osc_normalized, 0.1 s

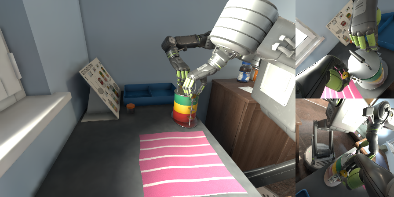R 413 -205 172, -2 2 -100, -65 76 3, 18, tips 14 32 123, 22 65 125, 4 67 125, -13 62 121, -28 64 109. L 366 -62 172, 3 1 -100, -100 -7 -3, 18, tips 16 -32 123, 22 -64 125, 3 -66 125, -13 -61 121, -28 -63 109. Base. Camera 456 565 420, 17 -90 -41, -98 -18 -1

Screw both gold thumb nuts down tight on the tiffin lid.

[0.006, 0.000, 0.000, 0.008, -0.009, -0.025, 0.93, 0.000, 0.000, 0.000, 0.000, 0.000, 0.000, 0.000, 0.000, 0.000, 0.000, 0.000, 0.000, 0.000, 0.000, 0.000, -0.007, 0.001, 0.000, 0.000, -0.002, -0.025, 0.93, 0.000, 0.000, 0.000, 0.000, 0.000, 0.000, 0.000, 0.000, 0.000, 0.000, 0.000, 0.000, 0.000, 0.000, 0.000, 0.000, 0.000, 0.000]
